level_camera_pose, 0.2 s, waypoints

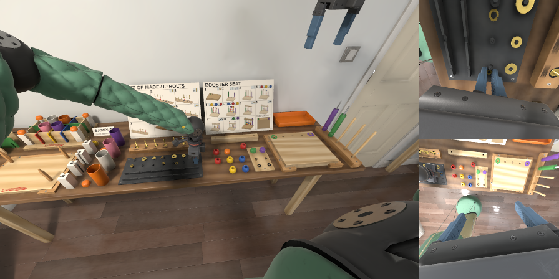R 330 94 530, 0 100 0, 92 0 40, 110. L -67 606 528, 0 100 0, 7 0 100, 11. Base. Camera 618, 0 66 75, 100 0 0
R582524382500600500592500540110 L483652382500600500507500600011 B500500500

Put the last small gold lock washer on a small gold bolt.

R582523382 L483650382500600500507500600010
